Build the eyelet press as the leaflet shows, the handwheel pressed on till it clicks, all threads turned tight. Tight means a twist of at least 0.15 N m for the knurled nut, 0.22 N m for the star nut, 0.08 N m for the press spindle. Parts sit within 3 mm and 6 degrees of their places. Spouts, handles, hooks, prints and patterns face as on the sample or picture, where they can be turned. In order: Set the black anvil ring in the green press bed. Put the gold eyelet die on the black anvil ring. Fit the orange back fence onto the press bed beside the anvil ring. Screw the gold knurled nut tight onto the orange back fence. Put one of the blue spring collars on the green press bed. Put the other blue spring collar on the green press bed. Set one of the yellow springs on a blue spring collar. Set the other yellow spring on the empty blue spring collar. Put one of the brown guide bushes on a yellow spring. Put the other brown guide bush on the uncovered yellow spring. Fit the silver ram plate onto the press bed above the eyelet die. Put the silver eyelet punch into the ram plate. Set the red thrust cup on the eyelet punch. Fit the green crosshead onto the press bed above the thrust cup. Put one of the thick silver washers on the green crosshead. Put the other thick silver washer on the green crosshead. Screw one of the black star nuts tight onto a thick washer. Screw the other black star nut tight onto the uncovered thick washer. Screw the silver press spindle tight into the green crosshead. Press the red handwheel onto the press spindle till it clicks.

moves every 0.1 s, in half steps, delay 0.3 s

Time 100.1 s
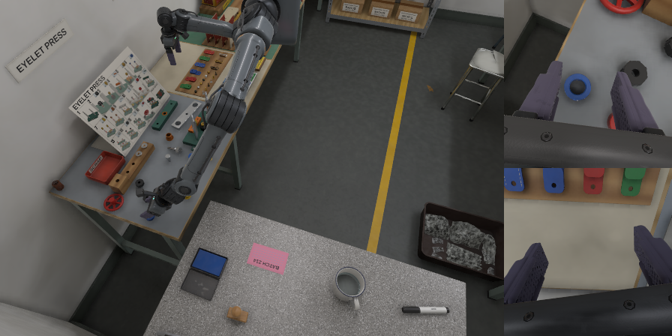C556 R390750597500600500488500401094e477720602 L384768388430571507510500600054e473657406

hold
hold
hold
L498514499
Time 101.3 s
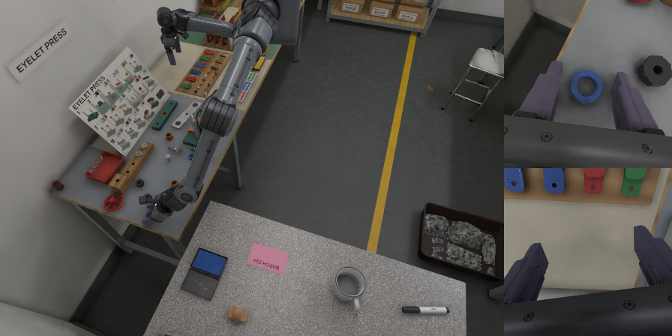C556 R390750597500600500488500401094e477720602 L383778388430571507510500600054e466666411

L500498500500500500473
hold
hold
hold
hold
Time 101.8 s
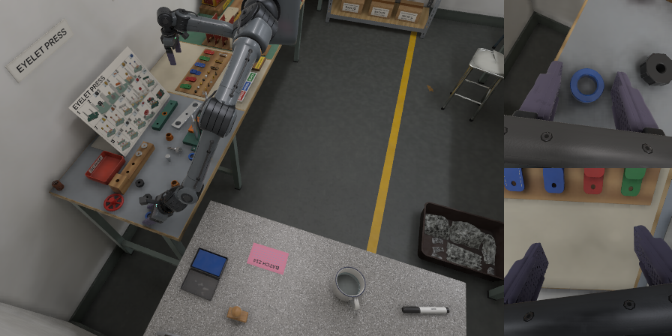C556 R390750597500600500488500401094e477720602 L383778388430571507509500600054e466667411

hold
hold
hold
hold
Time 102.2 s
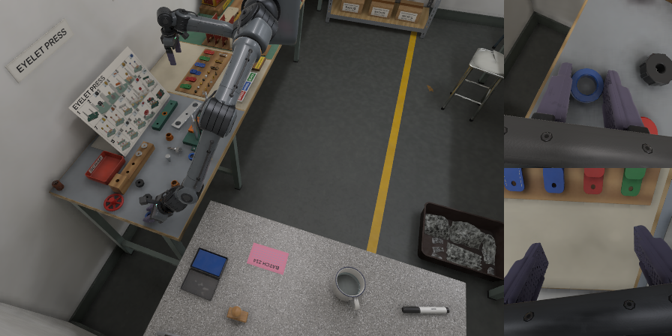C556 R390750597500600500488500401094e477720602 L383778388430571507509500600034e466667411

L500500500500500500490
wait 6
L500482500
L501462503
L509450521498508499500
L517446545500518500500
L526448570500528500500
L534450587501534498500
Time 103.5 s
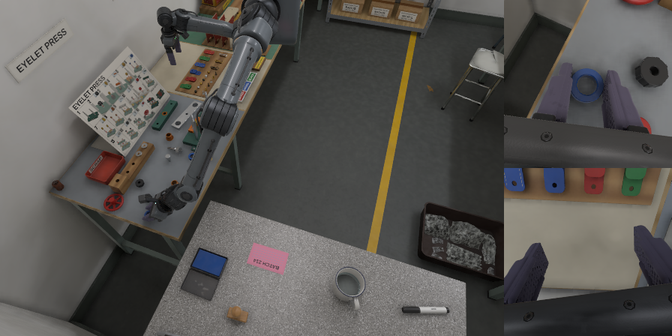C556 R390750597500600500488500401094e477720602 L384773389430571507510500600034e470659408

L537450592503536499500
L537450592502536501500
L536450594502536501500
L536452594500536500500
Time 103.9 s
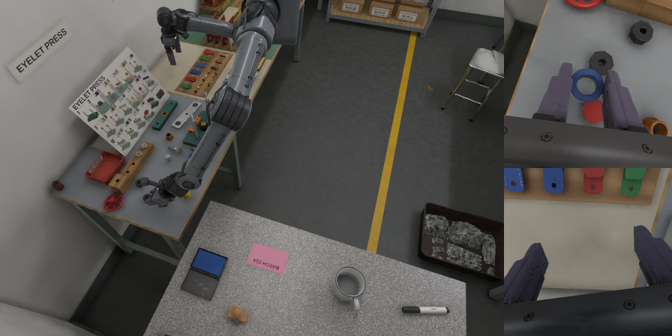C556 R390750597500600500488500401094e477720602 L390761405433571521531500595034e481649403

L537450592500538500500
L537450590503538499500e536484495
L539452591503536499500
L539452593500536500500
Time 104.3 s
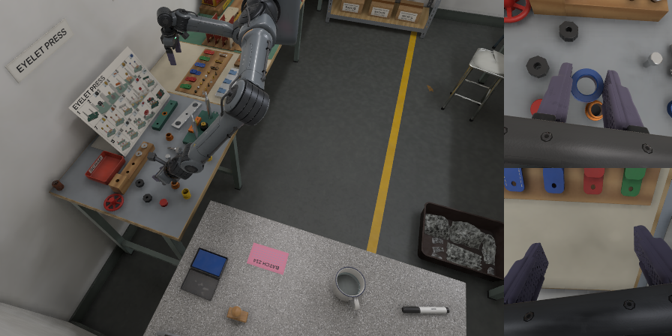C556 R390750597500600500488500401094e477720602 L398750425441571538555501583034e491642402

L539452591500536500500
L538450588501536498500
L540450589501536498500
L540452589500536500500
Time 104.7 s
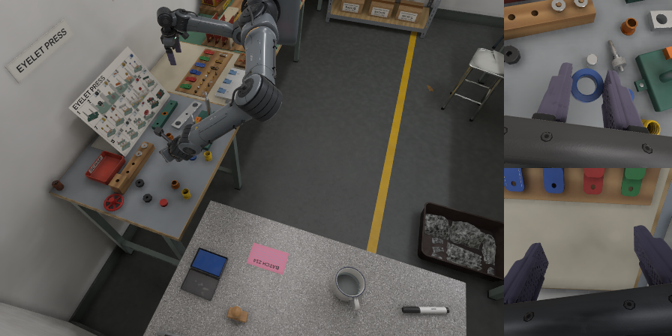C556 R390750597500600500488500401094e477720602 L407739445454571553576501565034e498639402

L538452588502536501500e500506500
L538454584503534499500
L533466573501530498500
L528488560501524498500
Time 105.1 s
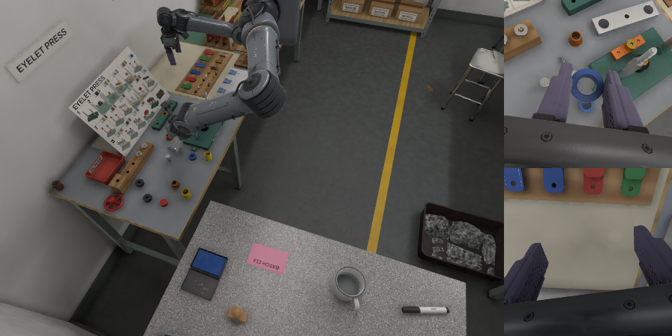C556 R390750597500600500488500401094e477720602 L416729465470571564591501542034e499638402

L520518547500520500500
L516546536500516500500
L509562521
L502566505
